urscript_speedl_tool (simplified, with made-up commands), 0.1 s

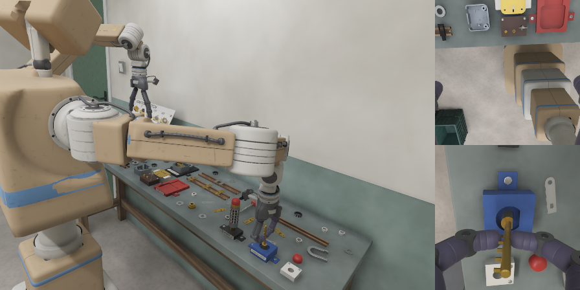R 183 509 665, 8 99 10, 70 -13 70, 7, tips 0 -14 130, 0 9 131. L -307 242 1086, 0 100 0, 72 0 -70, 126, tips 0 75 146, 0 -74 147. Base. Camera 569, 2 32 95, 100 -7 0

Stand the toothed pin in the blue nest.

right: speedl(in_tool([0.005, 0.013, 0.006, 0.38, -0.01, 0.00]), a=5)
right: rq_move(255)
right: set_thumb([0.000, 0.000, 0.000])
right: set_index([0.000, 0.000, 0.000])
left: speedl(in_tool([0.000, 0.000, 0.000, 0.00, 0.00, 0.00]), a=5)
left: rq_move(0)
left: set_thumb([0.000, 0.000, 0.000])
left: set_index([0.000, 0.000, 0.000])
set_base([0.000, 0.000, 0.00])
